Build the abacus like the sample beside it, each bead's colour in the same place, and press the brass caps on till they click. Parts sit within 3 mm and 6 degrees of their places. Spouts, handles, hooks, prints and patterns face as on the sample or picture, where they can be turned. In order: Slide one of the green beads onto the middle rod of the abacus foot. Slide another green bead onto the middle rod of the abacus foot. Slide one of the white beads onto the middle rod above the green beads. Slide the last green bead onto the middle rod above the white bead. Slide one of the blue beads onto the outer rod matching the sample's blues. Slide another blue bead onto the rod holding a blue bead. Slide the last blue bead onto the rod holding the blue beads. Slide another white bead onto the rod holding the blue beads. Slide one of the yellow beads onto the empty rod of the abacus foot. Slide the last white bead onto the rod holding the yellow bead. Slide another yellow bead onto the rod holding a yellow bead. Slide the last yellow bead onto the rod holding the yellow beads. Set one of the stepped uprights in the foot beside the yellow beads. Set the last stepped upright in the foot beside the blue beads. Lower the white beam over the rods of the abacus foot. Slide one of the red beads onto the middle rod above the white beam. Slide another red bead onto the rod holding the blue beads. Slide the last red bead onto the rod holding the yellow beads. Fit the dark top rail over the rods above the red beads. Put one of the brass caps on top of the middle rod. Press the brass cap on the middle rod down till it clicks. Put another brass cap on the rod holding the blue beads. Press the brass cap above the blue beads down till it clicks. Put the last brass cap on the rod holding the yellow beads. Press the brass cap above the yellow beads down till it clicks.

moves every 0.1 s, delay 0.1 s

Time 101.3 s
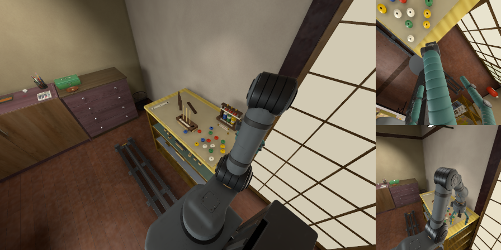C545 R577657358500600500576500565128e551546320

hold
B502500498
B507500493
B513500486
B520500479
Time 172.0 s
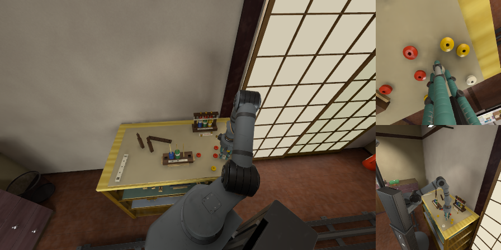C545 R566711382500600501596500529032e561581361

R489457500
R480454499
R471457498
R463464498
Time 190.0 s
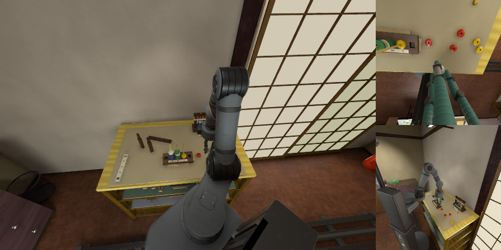C545 R530674372501600501560499580032e531550341

R452481511
R451481510
R454483509
R459486509
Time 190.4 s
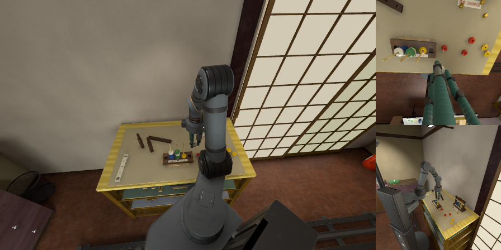C545 R509666377500600501560499580032e519548338

R470495507
R482505504
R492507502
hold
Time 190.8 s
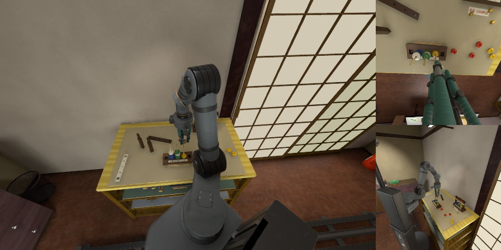C545 R497663380500600500560499580032e512549340

hold
hold
R500501500
hold
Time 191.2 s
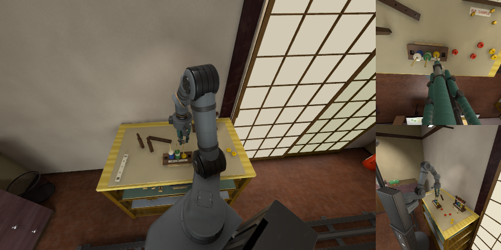C545 R495664380500600501560500580032e511549340

R500501500
R501506499
R501513499
R500519500
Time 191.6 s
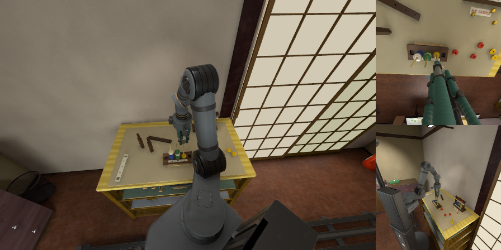C545 R495665380500600501560500580032e511550341

R500524501
R500533500
R500541500
R500546501
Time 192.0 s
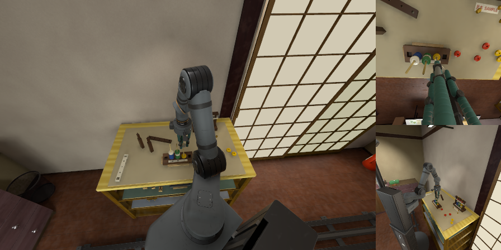C545 R495676380500600500560500580032e507554349

R500545501
R500537500
R500527500501500500510
R500516500501500500508
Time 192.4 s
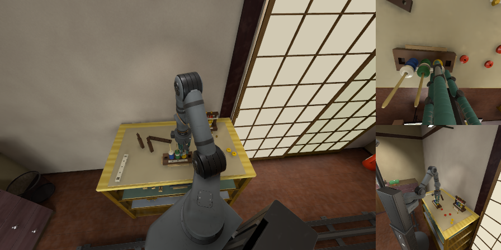C545 R495693380500600500560500580032e502565362

R499506500
hold
R500500500
hold
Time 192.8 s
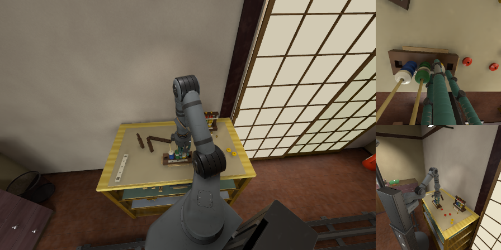C545 R495699380500600501560499580040e500568365

hold
hold
hold
R500490500
R500478500
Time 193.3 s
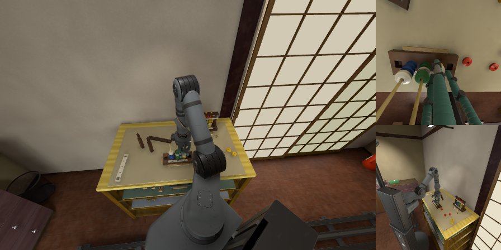C545 R495699380500600501560499580040e500568366

R500464500
R500455499
R500450499
R501450500
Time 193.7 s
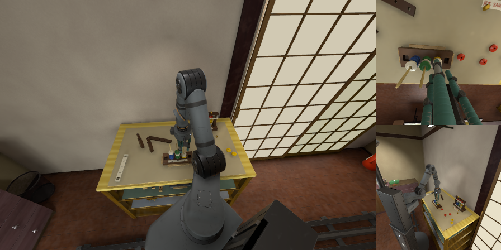C545 R495682380500600501560499580040e505558355

R504455501
R510464502
R521482504499499500500
R532499507499499500508
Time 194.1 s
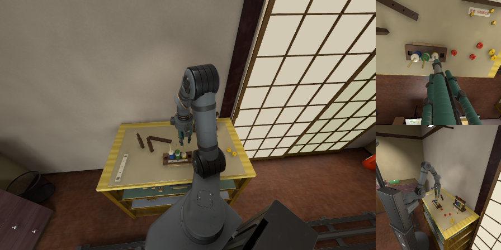C545 R497666381500600502560499580040e511549341

R541512509499499500500
R546519510500498500500
R548522510
R548522509500498499500
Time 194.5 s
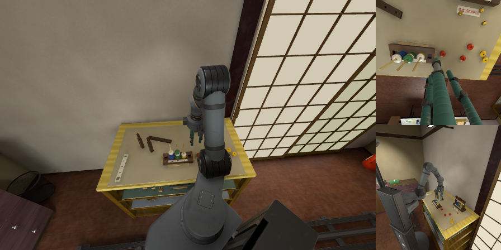C545 R516670384499600501558500582048e520551345

R548522510
R547521510500498499500
R548521510501498500500
R548522509501498500500
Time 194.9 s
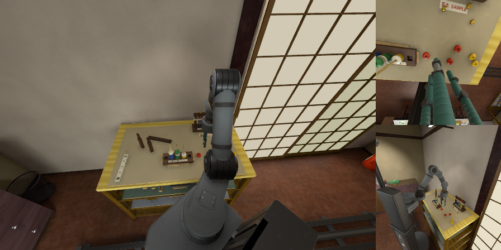C545 R537680388500600500556500583048e533557354

R548522509
R547521510501499499500
R547521511501498499500
R547521510500498499500
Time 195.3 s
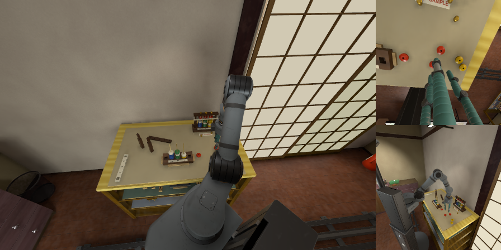C545 R555688392500600500554500584048e547565360

R546523509500498499500
R542523509
R529523506
R516521503
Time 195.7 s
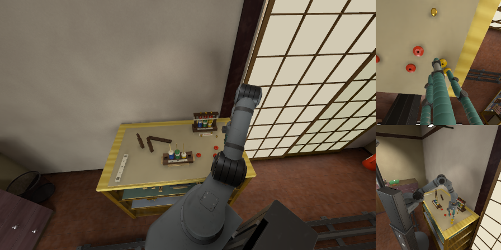C545 R575698396500600500552500586048e561576364

R506513502
R501505502
hold
hold
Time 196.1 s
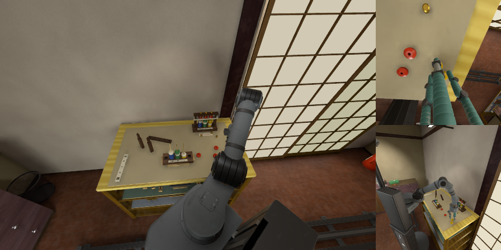C545 R579704397500600500552500585048e564582366

hold
R499505500
R499512500
R499516500
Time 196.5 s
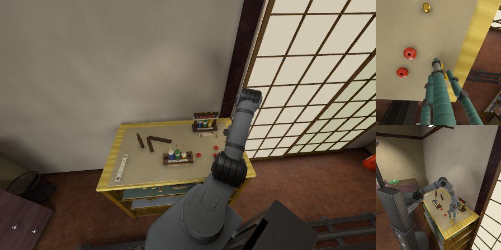C545 R579705397501600500552500585048e564582367

R500515500501499500460
R500510500501499500460
R500504500500500500460
hold
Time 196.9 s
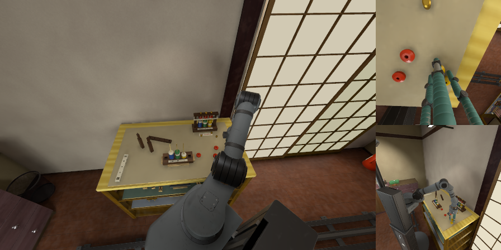C545 R579711396501600501551499586048e565587369

hold
R500500500500500500460
R500500500500500500460
hold
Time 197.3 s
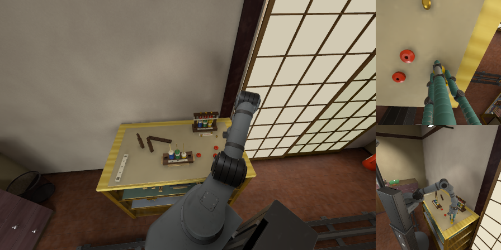C545 R579711397501600500551499586033e565587369

hold
hold
R499489500
R496477499
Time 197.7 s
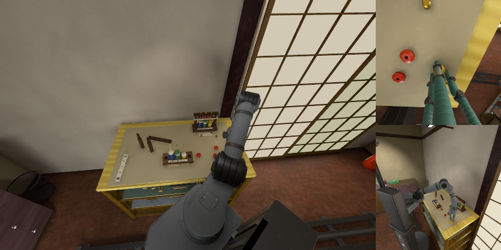C545 R579711397501600500551499586032e565587369

R487466496
R477460495
R465462493499501500500
R457468491499502501500
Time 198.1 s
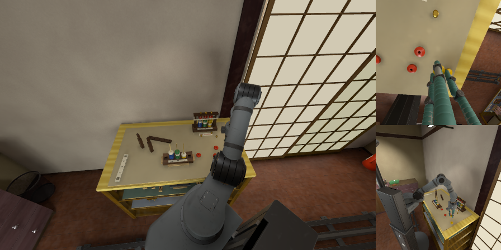C545 R572696395501600501552498586032e559575364

R452473490499502501500
R451477489499502501500
R450479489499502500500
R449479490499502500500
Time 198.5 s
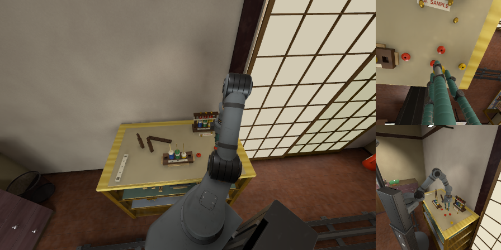C545 R551684391501600501554499584032e545563358

R449479490499502501500e469484484
R449479489499502501500e471485482
R450479489500502501500
R449479490
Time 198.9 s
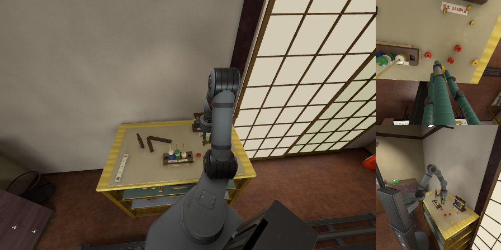C545 R529675387501600501557499582032e531555351

R449479490499502501500
R450479490499502500500
R453481490499502500500
R457484491
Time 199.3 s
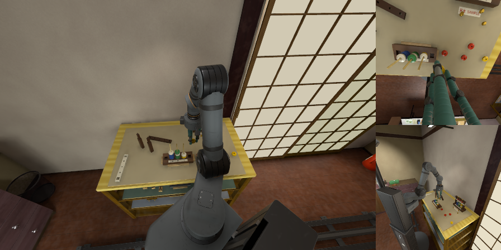C545 R507666382501600501559499581032e518550343

R468494494500501501500
R480504497
R492507498
R498503500
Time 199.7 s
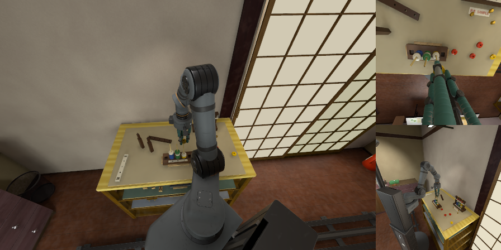C545 R495664380500600501560499580032e511549340

hold
hold
R500506500
R500512500
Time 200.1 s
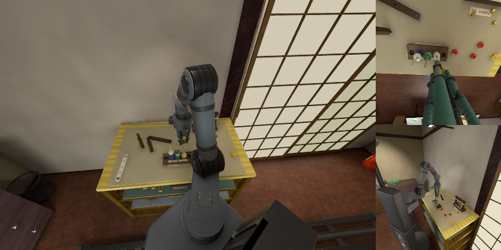C545 R495665380500600501560499580032e510549341

R500517500
R500520500
R500528500
R500535501
